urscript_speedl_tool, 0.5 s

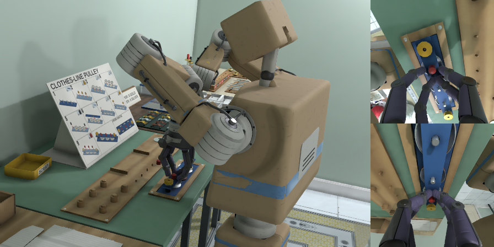R 29 591 1274, -13 90 -41, 95 0 -31, 0, tips 0 -8 146, 0 6 147. L 20 592 1245, 0 100 0, -84 0 55, 26, tips 0 22 146, 0 -21 146. Base. Camera 635, 3 32 95, 100 -9 0

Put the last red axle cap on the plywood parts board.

speedl(in_tool([0.004, -0.001, 0.009, 0.00, 0.00, 0.00]), a=5) # right
rq_move(255) # right
set_thumb([0.000, 0.005, -0.005]) # right
set_index([0.000, -0.006, -0.004]) # right
speedl(in_tool([0.000, 0.000, 0.000, 0.00, 0.00, 0.00]), a=5) # left
rq_move(221) # left
set_thumb([0.000, -0.010, 0.000]) # left
set_index([0.000, 0.011, -0.001]) # left
set_base([0.000, 0.000, 0.000])
